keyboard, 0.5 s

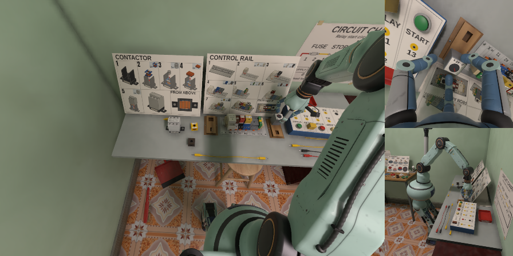R 451 596 422, 0 100 -1, -100 0 5, 53, tips 0 -34 147, 30 17 147, -30 17 147. Base. Camera 673, 0 86 51, 100 0 0

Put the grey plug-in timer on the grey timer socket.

> d1 f11 x10 thumb 0 7 -1 index -5 -3 -1 middle 6 -4 -1
